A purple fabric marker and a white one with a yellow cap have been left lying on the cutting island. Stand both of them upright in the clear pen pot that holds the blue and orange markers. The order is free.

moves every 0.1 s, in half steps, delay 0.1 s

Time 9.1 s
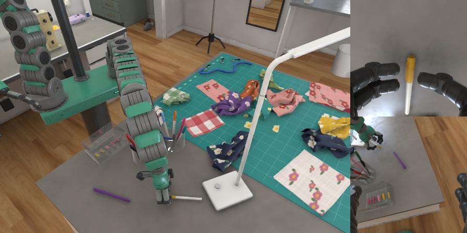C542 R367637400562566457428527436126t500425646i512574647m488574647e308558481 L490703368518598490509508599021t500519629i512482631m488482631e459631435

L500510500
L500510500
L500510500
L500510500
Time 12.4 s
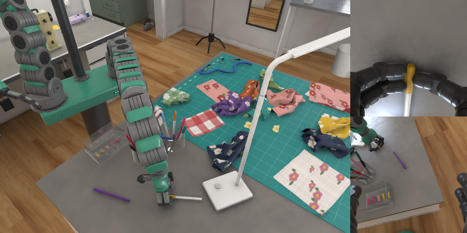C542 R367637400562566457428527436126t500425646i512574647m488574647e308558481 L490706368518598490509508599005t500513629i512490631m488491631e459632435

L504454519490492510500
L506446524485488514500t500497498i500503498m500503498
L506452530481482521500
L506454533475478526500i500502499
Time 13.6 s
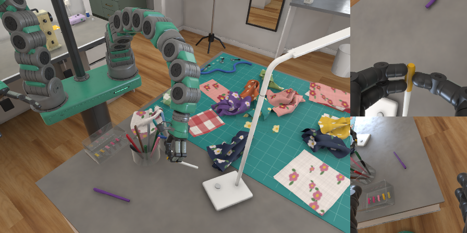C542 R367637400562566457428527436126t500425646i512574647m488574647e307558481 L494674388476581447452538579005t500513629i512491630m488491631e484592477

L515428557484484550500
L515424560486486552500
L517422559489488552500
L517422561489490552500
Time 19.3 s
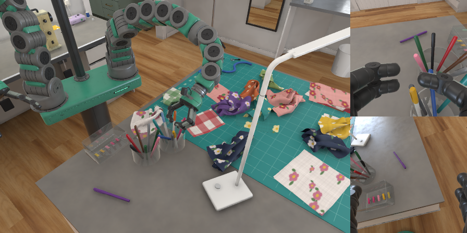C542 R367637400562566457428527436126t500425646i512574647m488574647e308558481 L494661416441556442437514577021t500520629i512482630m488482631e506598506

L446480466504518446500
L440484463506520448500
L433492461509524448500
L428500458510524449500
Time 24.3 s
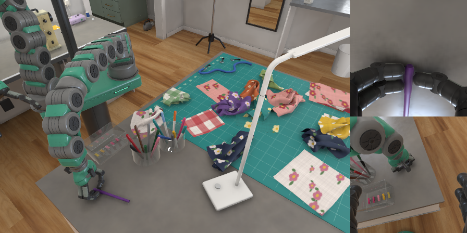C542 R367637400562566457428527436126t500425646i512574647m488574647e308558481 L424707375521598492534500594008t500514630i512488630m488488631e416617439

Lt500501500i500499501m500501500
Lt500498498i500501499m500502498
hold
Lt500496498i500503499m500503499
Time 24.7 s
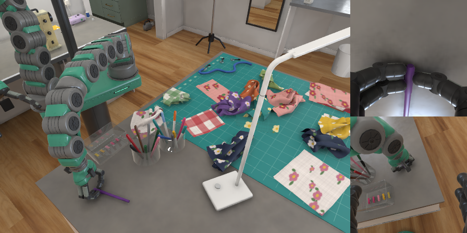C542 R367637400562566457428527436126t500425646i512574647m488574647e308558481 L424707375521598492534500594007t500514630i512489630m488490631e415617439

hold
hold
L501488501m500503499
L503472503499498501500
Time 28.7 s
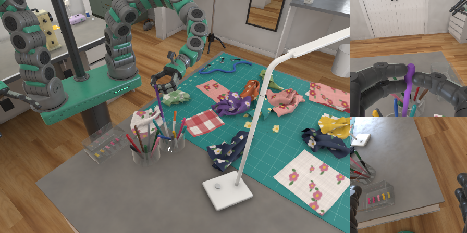C542 R367637400562566457428527436126t500425646i512574647m488574647e308558481 L480637438439529426426512566005t500513630i512491630m488491631e503590543

L497570508507504499500
L498574504507504499500
L499576501t500497499i500502499m500503499
L501574499
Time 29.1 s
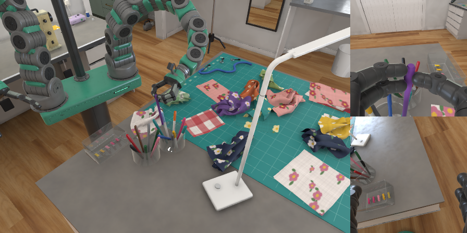C542 R367637400562566457428527436126t500425646i512574647m488574647e308558481 L479650440437532429428510569005t500513630i512491630m488491631e506596541

L503566497e518536481
L504558499t500497498e515526478
L504552499e513526482
L506544497e510528488
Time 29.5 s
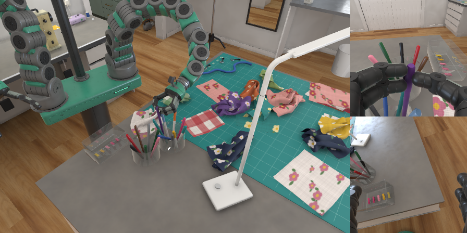C542 R367637400562566457428527436126t500425646i512574647m488574647e308558481 L480665439436532430429509569005t500513630i512491630m488491631e510605537

L506534497t500498499i500501500m500502499e507522490
L504526499e506516492
L501518499
L501512499
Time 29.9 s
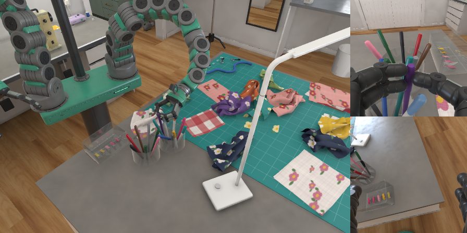C542 R367637400562566457428527436126t500425646i512574647m488574647e308558481 L481673439436533430429509569005t500513630i512490630m488491631e512610535

hold
hold
hold
L499502501t500499499m500501499
Lt500501500i500500501m500500501
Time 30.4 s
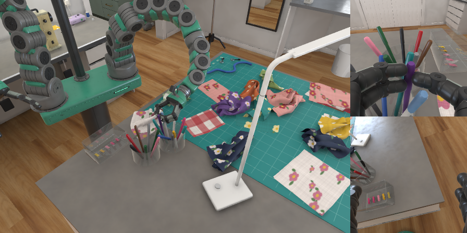C542 R367637400562566457428527436126t500425646i512574647m488574647e308558481 L481674439437533430428509569005t500513630i512491630m488491631e512611535

Li500499500m500499500
Lt500502500i500498500m500498500
Lt500503500i500497500m500497500
Lt500507500i500492500m500491500
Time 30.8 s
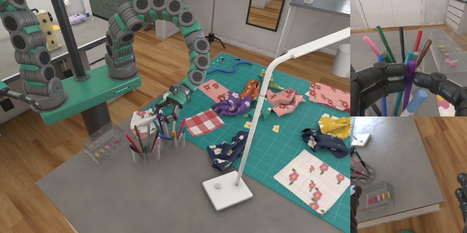C542 R367637400562566457428527436126t500425646i512574647m488574647e308558481 L481674439437533430428509569006t500514630i512490630m488490631e512611535

Lt500505500
L500498500i500494500
L497488500t500501499
L496472501
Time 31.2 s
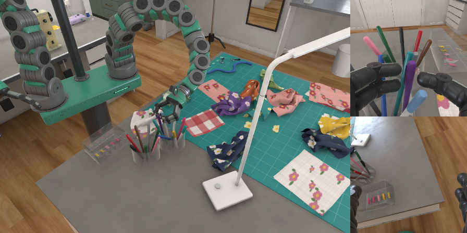C542 R367637400562566457428527436126t500425646i512574647m488574647e308558481 L481674439437533430428509569019t500519630i512483630m488483631e512611535

L496444504501500499500
L500420511506500495500
L516404526512500489500
L533402541516502485500
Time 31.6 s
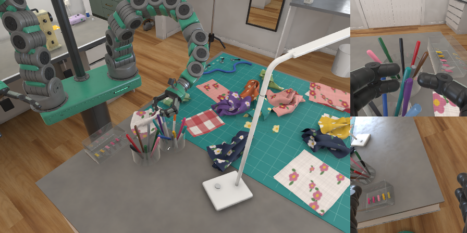C542 R367637400562566457428527436126t500425646i512574647m488574647e308558481 L480663440437536431429509569021t500519629i512482631m488482631e509601537

L549406550516502485500
L558418553513500488500
L552436550510502493500
L547452541506502497500
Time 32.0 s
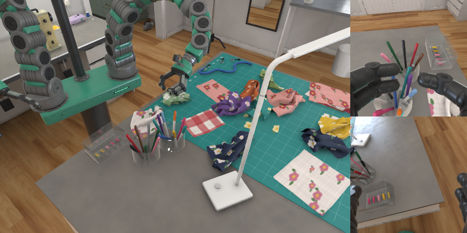C542 R367637400562566457428527436126t500425646i512574647m488574647e308558481 L489644450442550435429509570021t500519629i512482631m488481631e502579543

L530470529503502500500
L519484520
L510494510
L503500503500500500500
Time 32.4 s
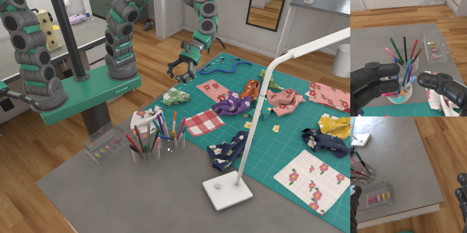C542 R367637400562566457428527436126t500425646i512574647m488574647e308558481 L497637457443553437430508571021t500519629i512482631m488481631e502574547

hold
L500500500
hold
hold
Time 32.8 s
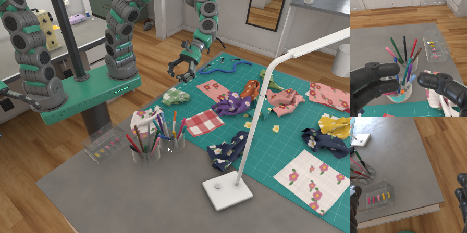C542 R367637400562566457428527436126t500425646i512574647m488574647e308558481 L497637457443553437430508571021t500519629i512482631m488481631e502574547

hold
hold
hold
hold
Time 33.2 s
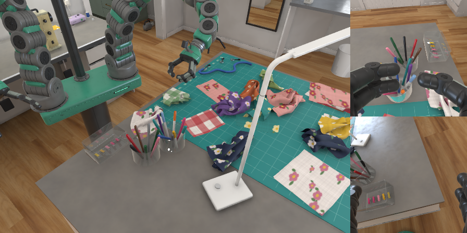C542 R367637400562566457428527436126t500425646i512574647m488574647e308558481 L497637457443553437430508571021t500519629i512482631m488481631e502574547

hold
hold
hold
hold
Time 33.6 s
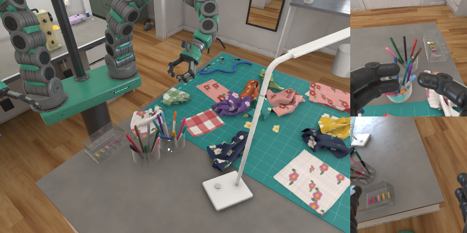C542 R367637400562566457428527436126t500425646i512574647m488574647e308558481 L497637457443553437430508571021t500519629i512482631m488481631e502574547

done
